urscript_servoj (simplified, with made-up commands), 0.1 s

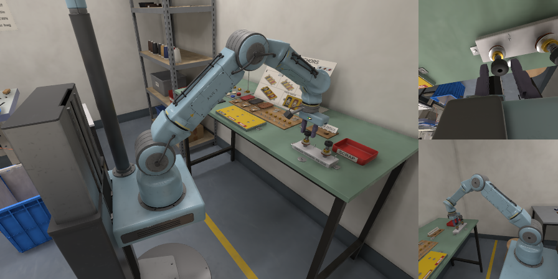R joints 3 42 5 80 -23 68 -25, 654 6 937, 0 0 -100, 17 -98 0, 36. Torso joints 483. Base. Camera 24 -607 1386, 29 81 -52, 93 -36 -3
servoj([0.0441, 0.7361, 0.0905, 1.4016, -0.3963, 1.1828, -0.4368])
rq_move(127)
set_torso([0.483])
set_base([0.000, 0.000, 0.0000])

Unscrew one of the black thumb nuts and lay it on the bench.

servoj([-0.0307, 0.7573, -0.0404, 1.3563, -0.3007, 1.2094, -0.0131])
